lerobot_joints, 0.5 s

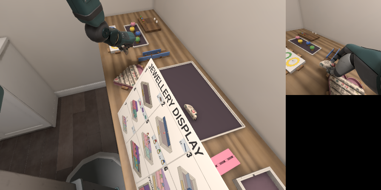R joints 56 56 112 -36 43, 404 -457 1003, 50 -1 -87, 1 -100 2, 11, tips 15 29 124, 15 64 126, 6 45 62. Torso joints 874. Base. Camera -169 -298 1396, 55 -23 -80, -42 -91 -2
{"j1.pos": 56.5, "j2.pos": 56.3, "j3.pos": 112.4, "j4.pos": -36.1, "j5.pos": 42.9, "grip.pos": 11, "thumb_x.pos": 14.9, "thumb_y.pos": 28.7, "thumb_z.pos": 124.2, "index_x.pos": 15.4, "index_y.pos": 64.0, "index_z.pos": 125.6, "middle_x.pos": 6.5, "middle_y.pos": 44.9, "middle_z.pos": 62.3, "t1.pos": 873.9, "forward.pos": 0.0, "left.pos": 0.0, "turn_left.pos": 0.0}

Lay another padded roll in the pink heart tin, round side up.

{"j1.pos": 60.9, "j2.pos": 64.0, "j3.pos": 106.7, "j4.pos": -38.1, "j5.pos": 42.5, "grip.pos": 0, "thumb_x.pos": 15.8, "thumb_y.pos": 35.7, "thumb_z.pos": 122.7, "index_x.pos": 16.4, "index_y.pos": 57.2, "index_z.pos": 123.2, "middle_x.pos": 6.5, "middle_y.pos": 45.0, "middle_z.pos": 62.3, "t1.pos": 873.9, "forward.pos": 0.0, "left.pos": 0.0, "turn_left.pos": 0.0}
